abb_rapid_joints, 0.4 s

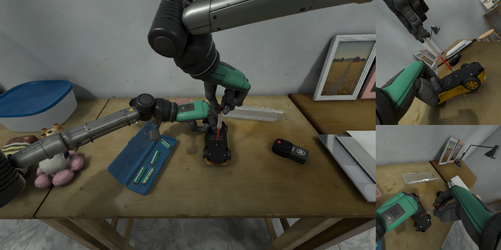R joints 141 10 -114 91 94 -102 132, 551 -41 178, 5 -4 -100, 48 -87 5, 2, tips 15 39 124, 24 57 126, 6 54 124, -10 43 56, -22 41 52. L joints 83 35 -76 79 -40 39 102, 607 -37 50, 11 -59 -80, -11 80 -60, 0, tips 21 -44 80, 17 -50 125, 6 -44 74, -10 -40 66, -22 -39 60. Torso joints 120. Base. Head 5 25. Camera 223 8 416, 74 7 -67, 8 -100 -2
T_ROB_R: MoveAbsJ [141.3,9.6,-113.5,90.9,93.8,-101.5,132.1], vmax, fine, tool0;
T_ROB_R: g_MoveTo 1.7;
T_ROB_R: Set_thumb [14.9,38.6,124.0];
T_ROB_R: Set_index [23.8,56.7,125.6];
T_ROB_R: Set_middle [5.7,53.9,124.5];
T_ROB_R: Set_ring [-10.4,43.1,56.1];
T_ROB_R: Set_little [-21.9,41.4,51.5];
T_ROB_L: MoveAbsJ [82.8,34.6,-76.1,79.0,-40.4,39.3,102.5], vmax, fine, tool0;
T_ROB_L: g_MoveTo 0.0;
T_ROB_L: Set_thumb [21.0,-44.4,80.3];
T_ROB_L: Set_index [16.7,-50.5,125.2];
T_ROB_L: Set_middle [5.8,-43.6,74.1];
T_ROB_L: Set_ring [-9.9,-40.1,66.1];
T_ROB_L: Set_little [-22.3,-39.0,59.6];
Set_torso [119.9];
Set_base [0.0,0.0,0.0];
Set_head [4.6,24.6];

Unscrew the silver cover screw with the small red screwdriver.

T_ROB_R: MoveAbsJ [139.4,6.2,-114.6,82.9,96.9,-103.9,128.6], vmax, fine, tool0;
T_ROB_R: g_MoveTo 0.3;
T_ROB_R: Set_thumb [17.0,48.2,121.0];
T_ROB_R: Set_index [21.7,47.9,122.5];
T_ROB_R: Set_middle [5.8,52.7,123.9];
T_ROB_R: Set_ring [-10.6,43.3,56.0];
T_ROB_R: Set_little [-21.5,41.3,51.4];
T_ROB_L: MoveAbsJ [82.6,34.3,-76.2,78.6,-40.4,39.4,102.2], vmax, fine, tool0;
T_ROB_L: Set_thumb [20.6,-43.8,80.5];
T_ROB_L: Set_index [16.2,-53.1,125.3];
T_ROB_L: Set_middle [5.8,-43.5,74.0];
T_ROB_L: Set_ring [-9.8,-40.0,66.4];
T_ROB_L: Set_little [-22.2,-38.8,60.1];
Set_torso [120.8];
Set_head [4.5,24.6];
